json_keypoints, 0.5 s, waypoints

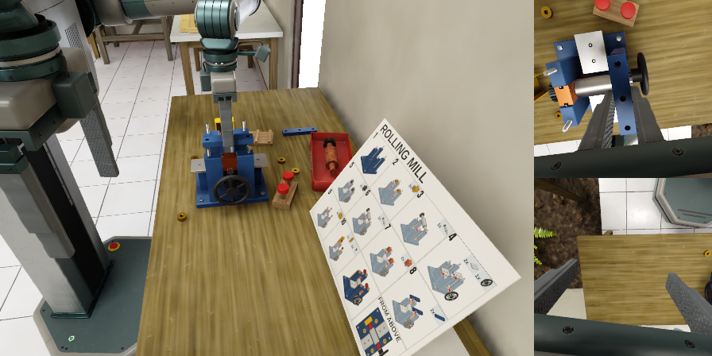R 368 -477 1139, 0 0 -100, 0 100 0, 128. L 490 -97 997, 0 0 -100, 17 -99 0, 24. Base. Camera 593 -789 1424, -1 79 -62, 100 2 0
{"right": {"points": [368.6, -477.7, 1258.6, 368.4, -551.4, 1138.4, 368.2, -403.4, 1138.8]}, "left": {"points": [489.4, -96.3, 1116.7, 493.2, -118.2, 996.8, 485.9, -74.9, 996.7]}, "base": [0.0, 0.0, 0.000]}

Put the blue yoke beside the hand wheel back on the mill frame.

{"right": {"points": [368.4, -477.5, 1258.8, 368.2, -551.1, 1138.6, 368.0, -403.1, 1139.0]}, "left": {"points": [489.7, -96.3, 1102.7, 492.4, -113.0, 982.7, 486.8, -79.7, 982.7]}}
